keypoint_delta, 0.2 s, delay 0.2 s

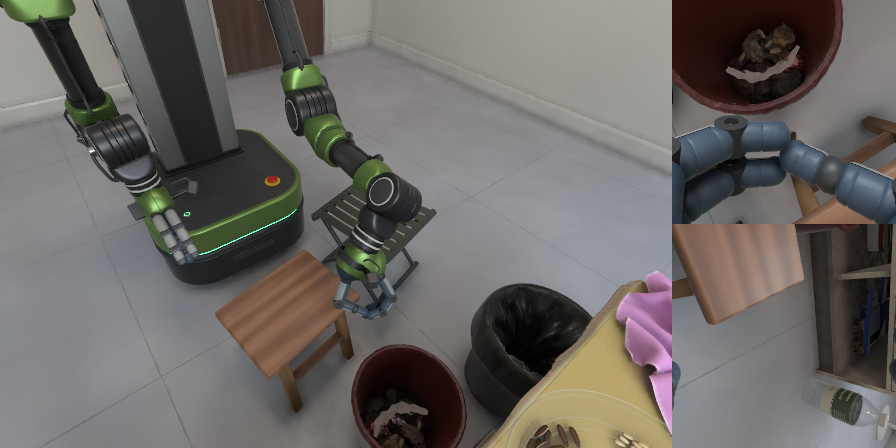R -284 513 424, 49 67 -56, 37 -74 -56, 126, tips 0 -75 146, 12 74 147, -12 74 147. L 70 580 332, 15 88 -44, -98 10 -14, 0, tips 0 6 129, 12 -5 130, -12 -5 130. Camera 908, 1 71 71, 100 -2 0

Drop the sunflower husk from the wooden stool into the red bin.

R500500500i500500500m500500500 L530525464528451440527449444t500498499i500502499m500501499
